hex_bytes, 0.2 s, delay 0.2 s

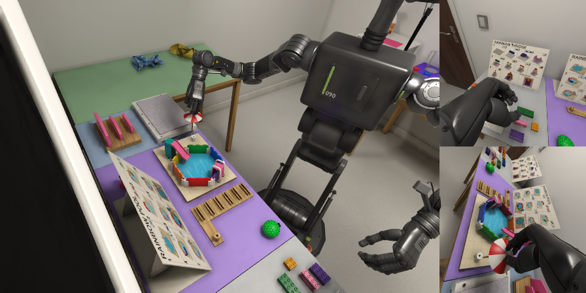R -63 687 921, -27 96 -2, 8 0 -100, 6, tips 15 33 124, 24 55 126, 6 54 125, -10 42 60, -22 40 54. L 420 620 286, -60 76 23, 36 0 93, 18, tips 15 -30 125, 21 -63 125, 4 -63 126, -12 -63 122, -27 -65 109. Base. Camera 884, 5 70 71, 100 -8 0

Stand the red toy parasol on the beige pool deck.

80B8118387F383D803FFF800800800800800800800800800800800800800800800800800800800800800D20800800800800800800800800800800800800800800800800800800
